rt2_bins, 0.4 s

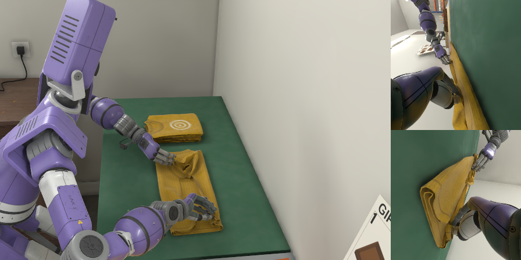R 544 -160 30, 86 0 -50, -2 100 -3, 0, tips 16 44 122, 21 58 125, 4 55 124, -12 53 122. L 443 165 33, 85 0 -53, -8 99 -12, 0, tips 15 -46 122, 21 -55 125, 4 -53 124, -12 -51 122. Base. Camera 304 -1241 985, 14 86 -50, 99 -14 4

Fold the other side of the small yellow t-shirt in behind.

0 126 125 128 128 128 128 222 127 116 131 129 135 130 128 132 129 128 134 128 126 129 128 128 128 128 224 128 136 129 129 123 129 128 124 129 128 124 128 128 128 128
